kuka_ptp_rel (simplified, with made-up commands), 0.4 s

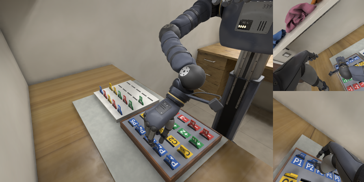R joints 71 3 -88 59 32 -68 79, 688 14 950, 8 -1 -100, 98 -18 8, 6, tips 15 31 124, 15 62 125, 7 43 67, -10 41 60, -21 39 54. L joints 102 25 -66 90 67 -102 58, 580 82 1328, 0 0 -100, -100 0 0, 96, tips 15 12 123, 21 -106 124, 4 -106 125, -13 -107 122, -28 -104 102. Torso joints 800. Base. Camera 917 211 1325, -52 -67 -53, -78 63 -3

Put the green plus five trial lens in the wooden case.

R: PTP_REL {A1 1.37, A2 13.60, A3 -0.78, A4 19.74, A5 1.03, A6 -5.42, A7 3.26}
R: GRIP(7.7)
R: SET_middle({middle_x 0.1, middle_y 0.3, middle_z 1.5})
R: SET_ring({ring_x 0.1, ring_y -0.1, ring_z 1.3})
R: SET_little({little_x -0.6, little_y 0.5, little_z 3.1})
L: PTP_REL {A1 0.07, A2 0.00, A3 0.04, A4 -0.14, A5 0.05, A6 -0.01, A7 -0.12}
SET_torso({t1 -1.0})
